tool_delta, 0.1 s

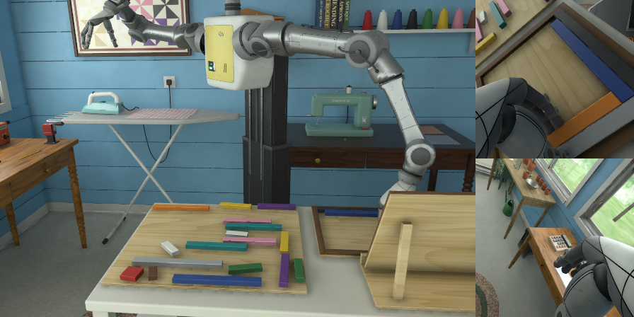R -570 57 1717, 0 100 0, -84 0 -54, 104, tips 9 -10 133, 25 112 135, 7 113 135, -11 113 131. L 481 571 1068, 37 93 -5, 92 -37 -9, 30, tips 15 -28 135, 26 -74 135, 7 -74 136, -11 -44 70. Base. Camera 604, -1 31 95, 100 2 0

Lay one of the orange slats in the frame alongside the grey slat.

R500500500500500500500 L500499500500500500499t500500500i500501500m500501500r500500500 B500500500
